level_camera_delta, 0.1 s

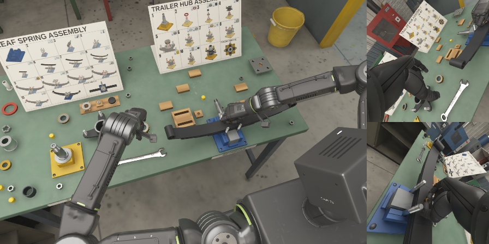R 211 903 499, -5 100 7, -100 -5 1, 3, tips 15 27 91, 16 49 91, 5 37 60, -8 35 53, -18 34 48. L -110 755 392, 0 100 0, -14 0 -99, 38, tips 13 -5 104, 12 -74 105, 6 -37 62, -8 -34 55, -18 -33 50. Base. Camera 988, 3 88 48, 100 -3 0

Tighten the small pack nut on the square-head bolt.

R500500500500500500506t501496500i499505500m500500499r500500500l501500499 L500500500500500500499t500500500i501499500m500500499r500500499l500500500 B500500500
